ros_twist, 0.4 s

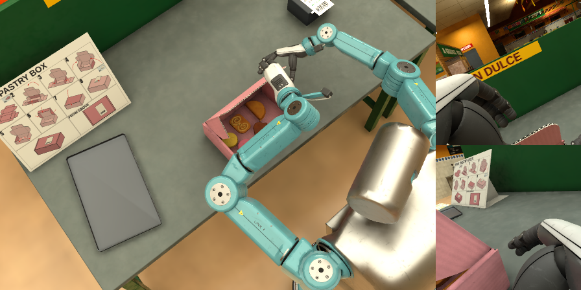R 673 -171 76, -28 77 -57, 94 33 -1, 96, tips 15 -12 123, 21 105 124, 4 106 125. L 565 -54 341, 40 -35 -85, -90 1 -43, 38, tips 15 -20 125, 21 -73 126, 4 -73 126. Base. Camera 66 491 1527, 34 -22 -91, -65 -76 -6

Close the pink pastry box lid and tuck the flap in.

right_twist: {linear: {x: -0.037, y: 0.073, z: -0.009}, angular: {x: 0.00, y: 0.00, z: -0.03}}
right_gripper: {position: 0.096}
right_thumb: {thumb_x: 0.000, thumb_y: 0.000, thumb_z: 0.000}
right_index: {index_x: 0.000, index_y: 0.000, index_z: 0.000}
right_middle: {middle_x: 0.000, middle_y: 0.000, middle_z: 0.000}
left_twist: {linear: {x: 0.065, y: 0.005, z: -0.080}, angular: {x: 0.01, y: 0.02, z: -0.04}}
left_gripper: {position: 0.024}
left_thumb: {thumb_x: 0.000, thumb_y: -0.017, thumb_z: 0.000}
left_index: {index_x: 0.000, index_y: 0.020, index_z: -0.001}
left_middle: {middle_x: 0.000, middle_y: 0.015, middle_z: 0.000}
cmd_vel: {linear: {x: 0.000, y: 0.000}, angular: {z: 0.000}}
